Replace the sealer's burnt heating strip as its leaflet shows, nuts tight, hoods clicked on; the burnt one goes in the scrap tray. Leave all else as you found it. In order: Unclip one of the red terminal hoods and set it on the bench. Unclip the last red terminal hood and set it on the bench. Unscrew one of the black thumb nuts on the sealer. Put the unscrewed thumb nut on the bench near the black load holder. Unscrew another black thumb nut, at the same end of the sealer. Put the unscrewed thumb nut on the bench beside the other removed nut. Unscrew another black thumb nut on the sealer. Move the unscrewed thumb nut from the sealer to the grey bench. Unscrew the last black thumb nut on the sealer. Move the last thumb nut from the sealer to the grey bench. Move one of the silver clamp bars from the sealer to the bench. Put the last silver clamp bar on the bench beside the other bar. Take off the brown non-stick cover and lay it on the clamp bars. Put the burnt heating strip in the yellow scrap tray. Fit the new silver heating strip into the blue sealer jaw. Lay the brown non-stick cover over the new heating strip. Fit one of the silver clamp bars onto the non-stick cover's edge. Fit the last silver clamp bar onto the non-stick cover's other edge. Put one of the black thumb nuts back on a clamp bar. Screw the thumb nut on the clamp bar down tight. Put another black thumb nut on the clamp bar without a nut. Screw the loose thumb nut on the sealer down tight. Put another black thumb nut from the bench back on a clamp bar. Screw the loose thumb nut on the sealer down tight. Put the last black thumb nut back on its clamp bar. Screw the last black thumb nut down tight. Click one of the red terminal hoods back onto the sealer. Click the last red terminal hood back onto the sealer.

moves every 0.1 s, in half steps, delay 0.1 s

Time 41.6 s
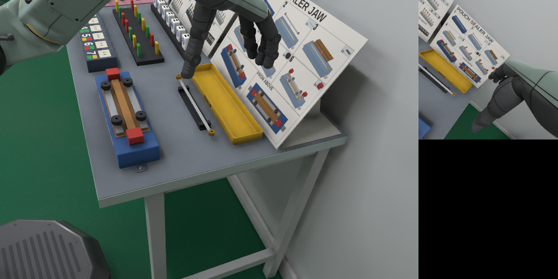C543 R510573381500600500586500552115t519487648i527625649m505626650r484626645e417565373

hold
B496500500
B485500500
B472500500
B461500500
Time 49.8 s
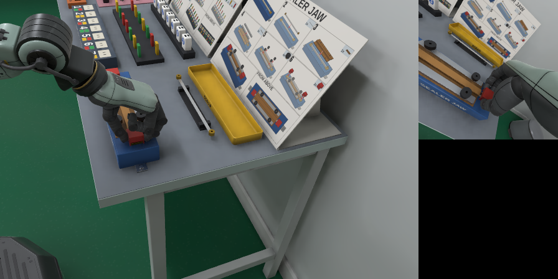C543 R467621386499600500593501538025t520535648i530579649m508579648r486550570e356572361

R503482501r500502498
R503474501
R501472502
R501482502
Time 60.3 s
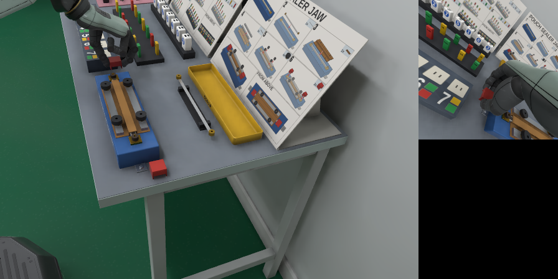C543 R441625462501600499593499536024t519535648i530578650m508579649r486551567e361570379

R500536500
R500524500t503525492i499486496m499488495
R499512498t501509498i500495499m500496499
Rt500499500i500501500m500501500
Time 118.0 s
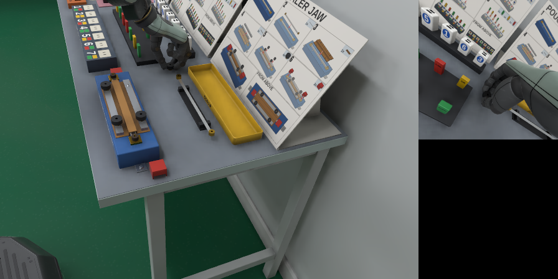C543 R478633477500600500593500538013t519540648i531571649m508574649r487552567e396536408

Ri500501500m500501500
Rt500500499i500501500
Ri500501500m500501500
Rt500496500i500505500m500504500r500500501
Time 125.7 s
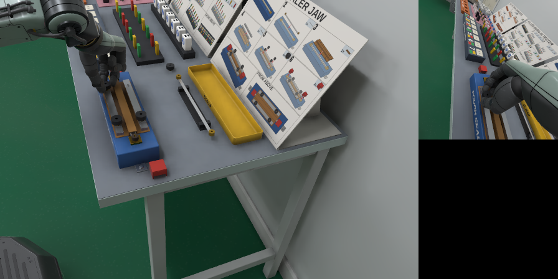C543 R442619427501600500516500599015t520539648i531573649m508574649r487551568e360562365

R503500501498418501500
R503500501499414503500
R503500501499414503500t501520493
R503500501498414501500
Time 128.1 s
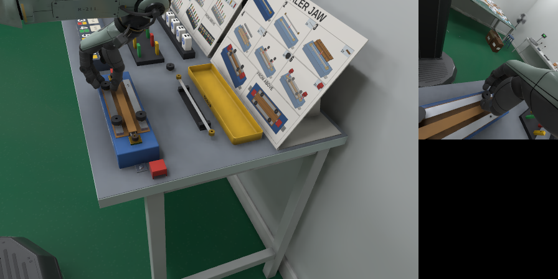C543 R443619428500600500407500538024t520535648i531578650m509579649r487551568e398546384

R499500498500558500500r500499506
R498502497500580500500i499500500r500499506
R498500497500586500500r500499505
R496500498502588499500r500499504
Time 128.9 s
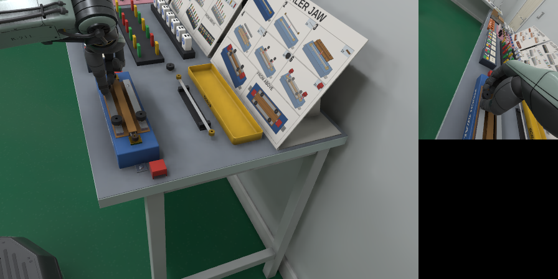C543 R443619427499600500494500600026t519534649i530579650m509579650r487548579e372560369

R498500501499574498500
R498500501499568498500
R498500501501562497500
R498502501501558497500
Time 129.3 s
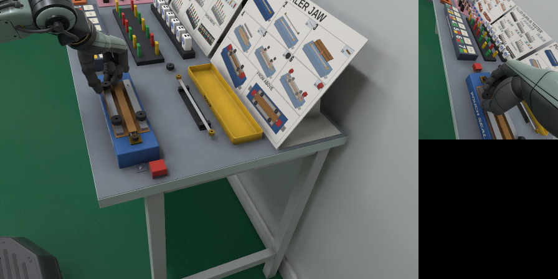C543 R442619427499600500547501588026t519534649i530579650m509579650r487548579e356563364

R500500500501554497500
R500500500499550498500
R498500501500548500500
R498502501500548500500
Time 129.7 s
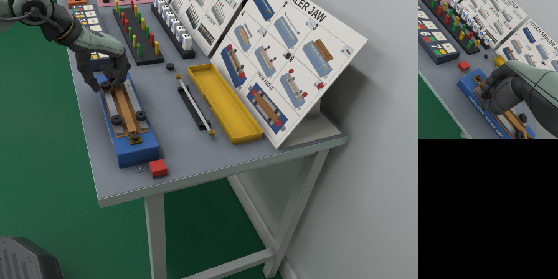C543 R442619427499600500579501562026t520534649i530579650m509579650r487548579e349564361

R501500502499548498500
R501500502499548498500
R498500501499550498500
R498500501500552500500
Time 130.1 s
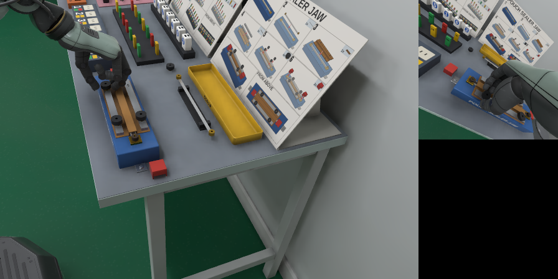C543 R442619428500600500596500528026t519534649i530579650m509579650r487548579e347564361

R501500502500554500500
R501500502500560500500
R499500503498564501500
R499500503498570501500
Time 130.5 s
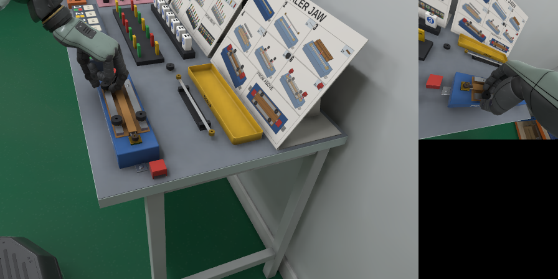C543 R442619428500600501599500484026t520534649i530579650m509579650r487548579e351563365

R502500503498574501500
R502500503499578503500
R501500502499582503500i500499500m500499500
R501500502498582501500t500504500i500495500m500496500
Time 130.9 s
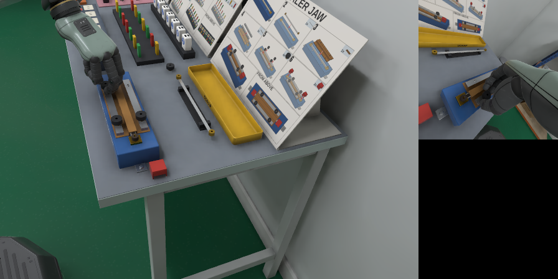C543 R443619428501600501573500432026t520534649i530579650m509579650r487548579e361561377

R501500502499582503500t500505499i500497499m499498499
R500500500499560503500t501517495i499492497m499492497r500500498
R500500500498526504500t500502500i500498500m500499500r500500501
Rt500506499i500496500m500495499r500500499
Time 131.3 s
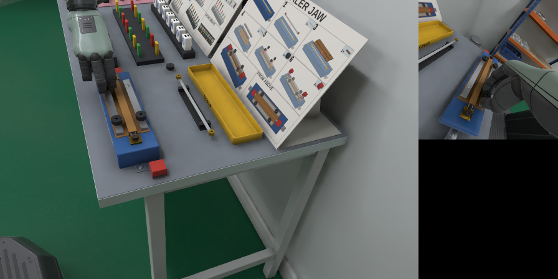C543 R443619429501600500531500405016t520540648i530574649m508576649r487549579e372555390

Rt502519494i499490497m500489496r500500498
Rt504532487i498485494m499483492r500500496
R500500500500478500500t503527489i498487495m499486494
R499500498500444500500t502525491i498488496r500500497
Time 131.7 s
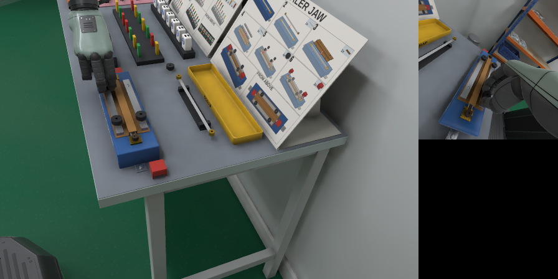C543 R443619428500600500533500405013t520541648i531572649m508575649r487549576e373555392

R497500499500422500500t502523492i498489497m500488495r500500497
R497500499502416499500t502521493i498490497m500489496r500500497
R499500498502418499500t502519494i498491497m500490496r500501497
R499500498500420500500t501515495i498492498m499492497r500501497
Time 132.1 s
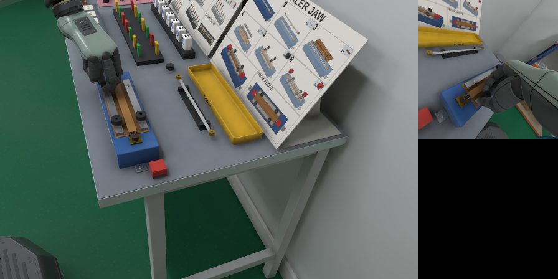C543 R442619428500600500579500439014t520540648i531572650m508575650r487549573e363560379

R499500498500424500500t501513496i499494498m500493497r500501497
R499500498502428499500t501511497i499495499m500494498r500501497
R498500497502434499500t500509497m500495498
R499500498502438499500i499496498r500501498
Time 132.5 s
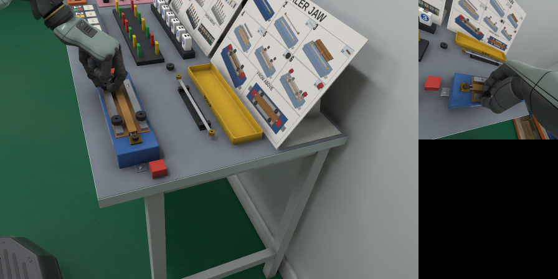C543 R442619428499600499600500491015t520540648i531573650m508575650r487550569e353563366

R499502498502442499500t500508498i499496498m500495498r500502499
R501500497502448499500
R501500497502450499500t500513496i499494498m500493497
R499500498503450501500t500518495i498491498m499491497
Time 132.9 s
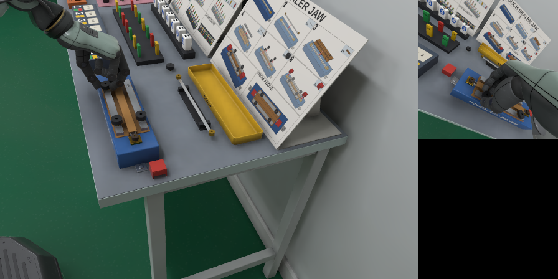C543 R442619428500600499594500534015t521539648i531573649m508575650r487552567e348564361

R502500499501452502500
R502500499500452500500
R502502499502452499500t500515495i499492497m500492497
R502502499501450502500t499511497i499494498m501494498
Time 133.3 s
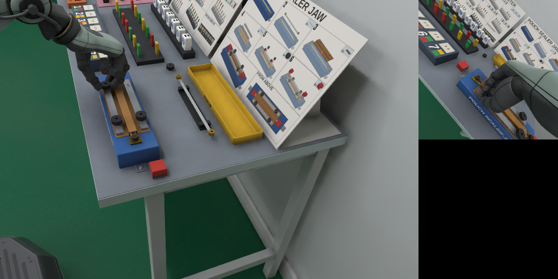C543 R442619428500600499575500566014t520540648i530573650m507574650r487552568e348564361

R502502499501446502500t499507497i499496498m501496498
R502502499501444502500t499505498i499497499m500497498
R502502499500438500500t499504499i500498500m500498499r500499501
R502500499500434500500t499506498i500497499m500497499
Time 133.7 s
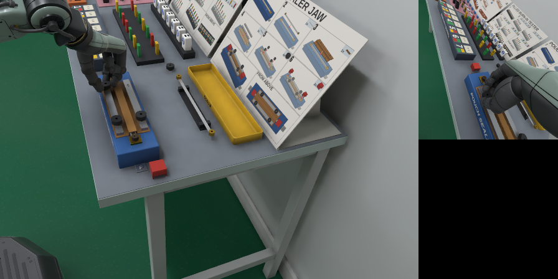C543 R442619427501600500541500591016t520539648i530573649m508575650r487552568e354563363

R502500499499428503500t500513496i499494498m500494498r500499502
R503502498499422503500t500518494i498491497m500491496r500500501
R504502499499418503500r500500499
R503500501499416503500t501519494m499490496
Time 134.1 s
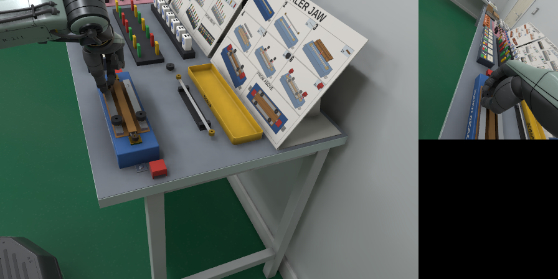C543 R443619427501600500485500599014t520540648i531573649m508575649r487551569e369561368

R503500501498414501500i499491497
R503500501498412501500t501520494
R504500502499416503500t501519494
R502500503499420503500t501517495m500491497
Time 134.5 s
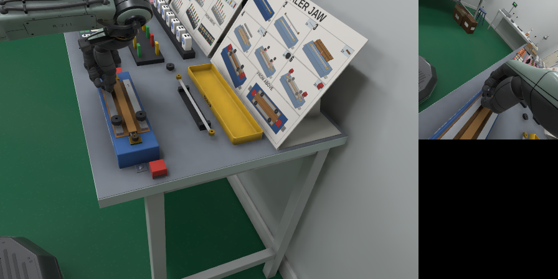C543 R443619427501600500427500569014t520541648i531572649m507575649r487551568e387554376

R501500502498440501500t500508498i499496499m500496499
R501500502498470501500t500500499i499500500m500501500
R501500502498490501500t500499500i500501500
hold
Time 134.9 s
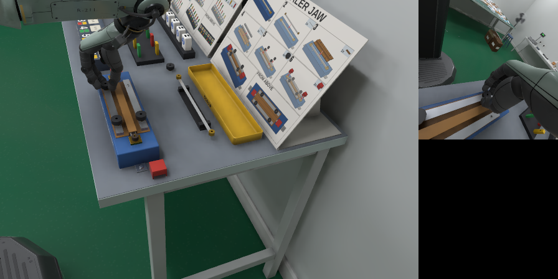C543 R443619427500600500408500539016t520539648i531573650m507576650r487551568e397547384

Rt500499500i500501500m500501500
Ri500501500m500502500
Rt500498500i500503500m500503500
hold
Rm500501500
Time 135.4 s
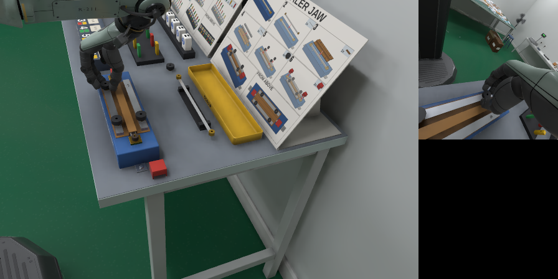C543 R443619428500600500408500538021t520537648i531576650m507578650r487551568e398546384

R500502500t500498500i500501500m500499500r500498504
Ri500501500r500499506
Rt500498500m501500500r500499506
Rr500499507
Rt500499500i499501500r500499506
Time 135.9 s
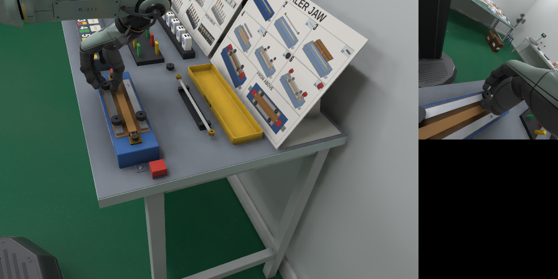C543 R443619428500600500408500538024t520535648i531578650m508578650r487550573e398546384

R499500498500508500500
R499500498500540500500r500500502
R499500498500570500500
R498500497502584499500
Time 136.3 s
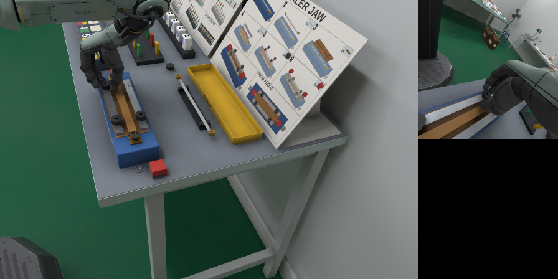C543 R443619428500600500414500550025t520534648i530579650m508579650r487549579e395548382

R497500499502588499500
R497500499500588500500
R497500499502586499500
R497500499501584497500
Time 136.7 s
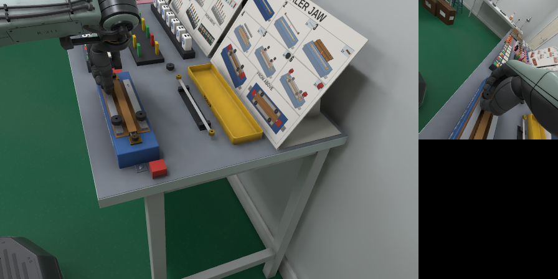C543 R443619427499600499463500593025t520534648i530579650m508579650r487549579e379557372

R497500499501580497500
R498500501502576499500
R498500501502570499500
R500500500501564497500
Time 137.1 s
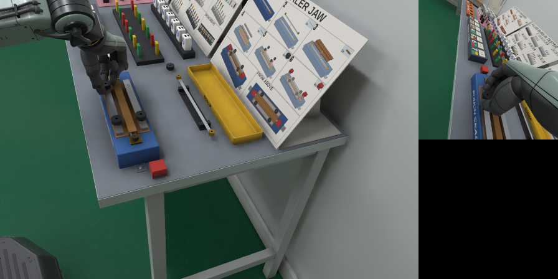C543 R443619427499600500523500597025t520534648i530579650m508579650r487549579e361562365

R498500501499560498500
R498500501499556498500
R500500500501552497500
R498500501501550497500
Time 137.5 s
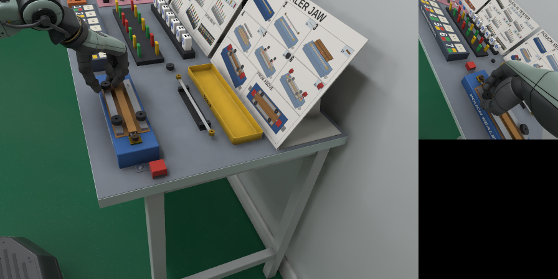C543 R442619427499600500565501576025t520534648i530579650m508579650r487549579e351563362

R498500501500548500500
R501500502500548500500
R501500502499548498500
R498500501499548498500
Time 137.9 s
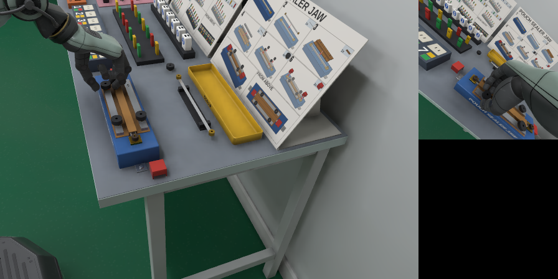C543 R442619428499600500589500546025t520534648i530579650m508579650r487549579e347564360

R498500501500550500500
R499500503500554500500
R502500503500558500500
R501502502498562501500
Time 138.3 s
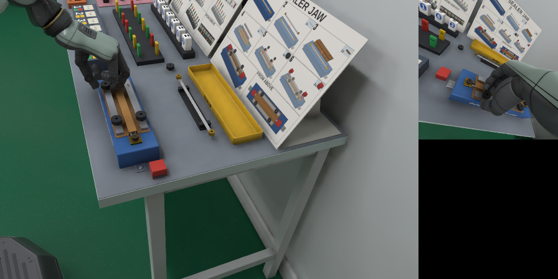C543 R442619428500600501600500508025t520534648i530579650m508579650r487549579e349563362

R501502502498566501500
R499500503498572501500
R499500503498576501500
R501500502498580501500
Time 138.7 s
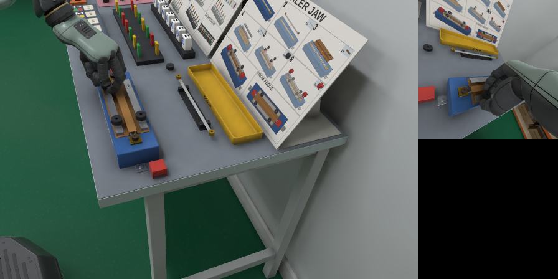C543 R442619428501600501591500458025t520534648i530579650m508579650r487549579e356562371

R503500501499582503500t500501500i500499500m500498500
R502500503499582503500t500503500i500496500m500495500
R501500502499576503500
R500498500499544503500t500503500i500496500m500496500
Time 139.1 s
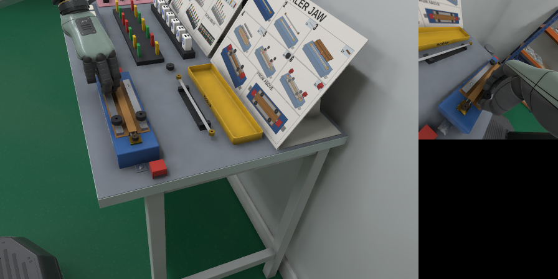C543 R443619428501600501548500413023t520535648i530578650m508577650r487549579e369557387

Rt500500501i501500500m500499499
R497500499499502503500t500507498i500497499m499494497r500500499
R498500501t502520494i499491497m499488495r500500497
Rt502519493m499489496r500500496
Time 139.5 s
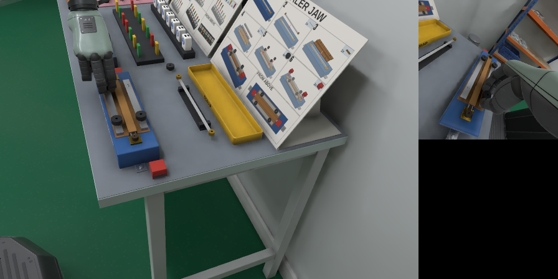C543 R443619428501600500530500405018t520538649i531575650m508576650r487549579e373555391

Rt501518494i498491497
Rt501518494i498491497r500500497
R500498500500478500500t501519494i498489497m500489496r500500497
R500498500501442502500r500500497
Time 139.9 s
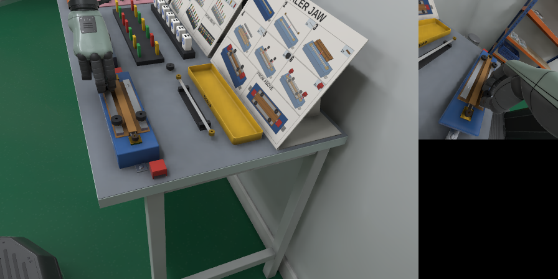C543 R443619428500600500530500405014t520540648i530573649m508574649r487549575e373555391

R499498498500422500500i499490497r500501497
R497500499502418499500t502520493r500501497
R498500501502418499500
R500500500502420499500t501517494i498492497m500491496r500501497
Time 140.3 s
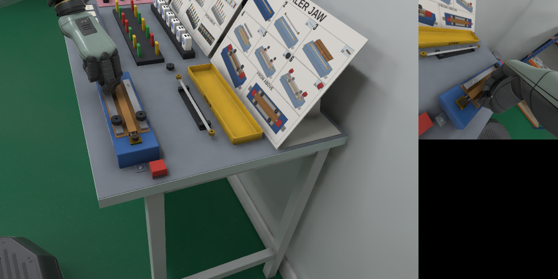C543 R442619428499600500574500433013t520540648i531572649m508573649r487550571e363560379

R499500498502426499500t501514496i498493498m500492497
R499500498502430499500t501513496i499494498m500493497r500501498
R499500498502434499500t501512496i499495498r500501499
R499500498502440499500m500494497
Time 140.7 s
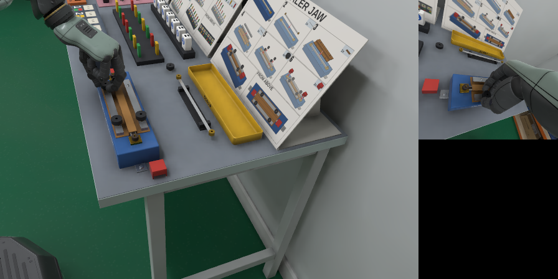C543 R442619428499600499599500486014t520539648i531572649m508573649r487551568e353563366

R499500498502444499500t501511497m500494498
R500500500502448499500t501513496i499494498
R500500500500452500500t501517495i498492498m499491497
R500500500500452500500t501518494m499491496
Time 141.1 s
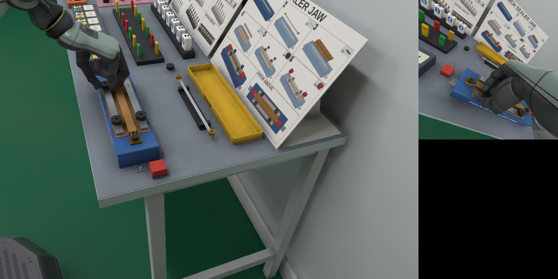C543 R442619428500600500595500530015t520539648i531573649m508573649r487551568e348564361

R500500500500452500500t501519494i498491497m499490496
R499500498500452500500t501517494m500491496
R501500497500452500500t501516495i499492497m500492497
R502500499501450502500t501515495
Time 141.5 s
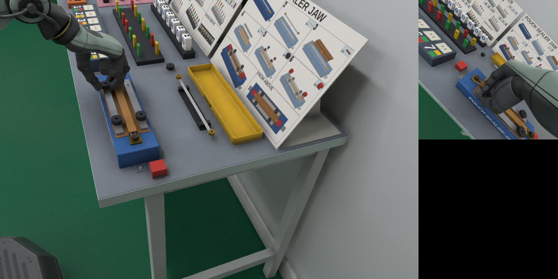C543 R442619428500600500578500563014t520540648i530572649m507573649r487551568e348564361

R502500499501446502500
R502500499500444500500i499493498
R502500499500440500500
R502500499498434501500
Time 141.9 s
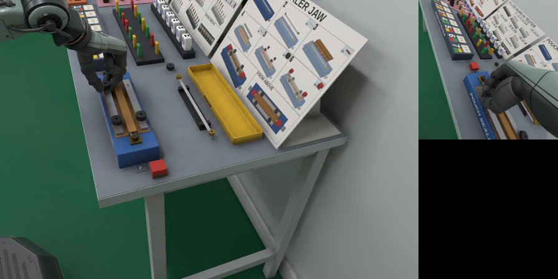C543 R443619428500600500546500589014t520539648i531572649m507572649r487551568e354563363

R502500499498428501500
R502500499498424501500
R502500499498420501500t499515496
R502500499498414501500
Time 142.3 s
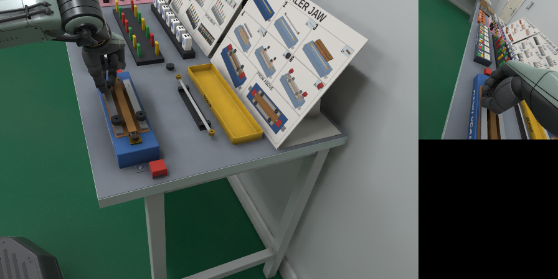C543 R443619427501600500494500600014t520539648i531573649m507572649r487551568e369561368

R503500501498412501500
R503500501497414502500t499513496m500493498
R503500501497416502500t499511496i499494498m501494498
R503500501498418501500t499509497i499495498m501495498
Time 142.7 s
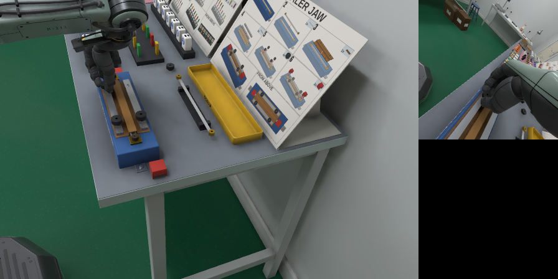C543 R443619427501600501433500575014t520540648i531573649m507573650r487551568e387554376

R501500502498440501500t500504499i499498499m500497499
R500500500496470501500t500500501i499500500m499499500
Ri500501500m499500500
R500500500497498499500t499500500m500501500
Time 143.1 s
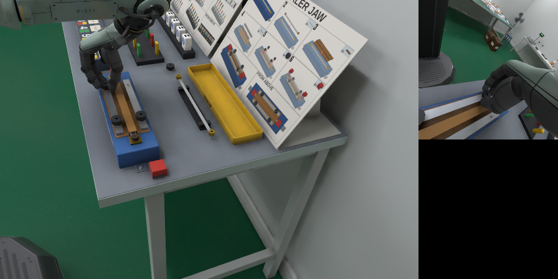C543 R443619428500600501408500539016t520538648i531574649m508573650r487551568e397547384

Rt500499499i500501500
Rt500498499i500501500m500502499
Rt499496499i500503500m500504499
Ri500503500m500504500
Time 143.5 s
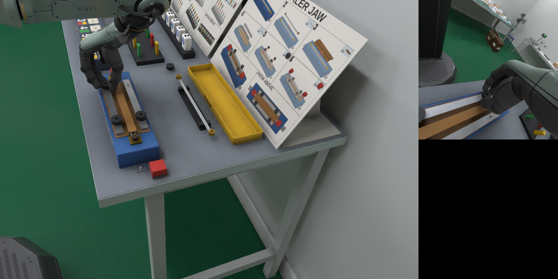C543 R443619428500600500407500538019t520537648i531575650m508575650r487551568e397546384

R499500498500522500500t500499500
R501500497500558500500t500500501r500498505
R499500498500580500500t500500501r500497508
R498498497502588499500r500497508
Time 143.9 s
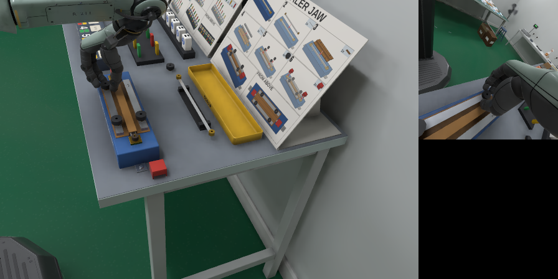C543 R443619428500600500417500556025t520535648i531578650m508578650r487551568e394550381

R496500498502588499500t500499500r500499507
R497500499502586499500m501500500
R497500499502586499500
R497502499502582499500r500500501
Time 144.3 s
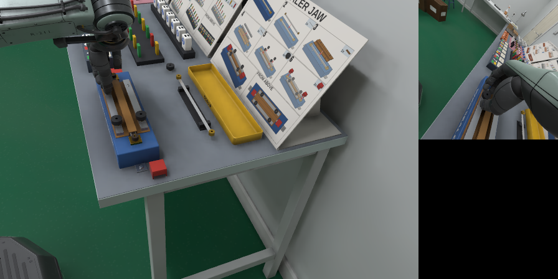C543 R443619427500600500470500595025t520534649i531578650m508578650r487548578e377558371

R497502499502578499500r500500501
R498500501500574500500
R498500501499568498500
R498500501501562497500
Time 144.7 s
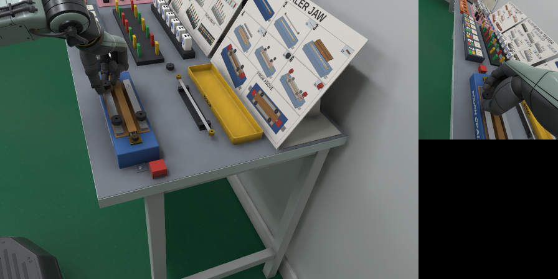C543 R443619427499600500530501595026t520533649i531578650m508578650r487548579e359563365

R498500501501558497500
R498500501501554497500
R498500501499550498500
R500500500499548498500
